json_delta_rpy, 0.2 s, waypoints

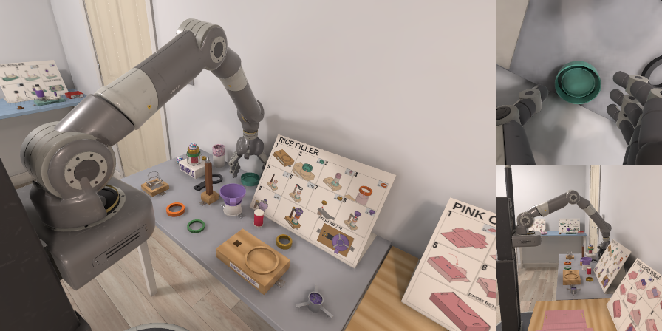R 733 39 55, 10 4 -99, -37 93 0, 100, tips 0 -62 176, 30 60 178, 0 60 178, -30 60 178. Camera -120 -501 654, 73 47 -49, 56 -83 3

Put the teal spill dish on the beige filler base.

{"arm": {"position": {"x": 0.4, "y": 1.0, "z": -17.2}, "grip": 0.51, "thumb": {"thumb_x": 0.0, "thumb_y": 9.9, "thumb_z": 0.0}, "index": {"index_x": 0.0, "index_y": -12.0, "index_z": 0.0}, "middle": {"middle_x": 0.0, "middle_y": -12.0, "middle_z": 0.0}, "ring": {"ring_x": 0.0, "ring_y": -12.0, "ring_z": 0.0}}}
